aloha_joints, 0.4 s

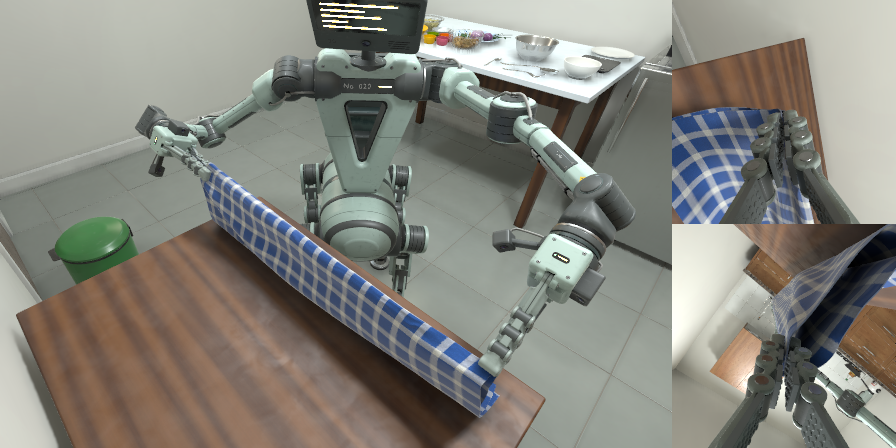R joints -23 50 48 120 -59 60 -73, 472 -352 904, 71 70 -13, -67 59 -46, 2. L joints 98 12 -95 17 -41 55 -143, 904 111 921, 59 -61 -53, 37 -38 85, 2. Torso joints 207. Camera 1164 -86 1339, -77 1 -63, -1 100 2
[1.709, 0.210, -1.665, 0.294, -0.717, 0.955, -2.500, 0.02, -0.397, 0.870, 0.843, 2.093, -1.036, 1.041, -1.283, 0.02, 0.207]

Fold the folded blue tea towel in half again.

[1.694, 0.222, -1.664, 0.320, -0.721, 0.930, -2.500, 0.00, -0.335, 0.835, 0.814, 2.069, -1.086, 1.096, -1.589, 0.05, 0.207]
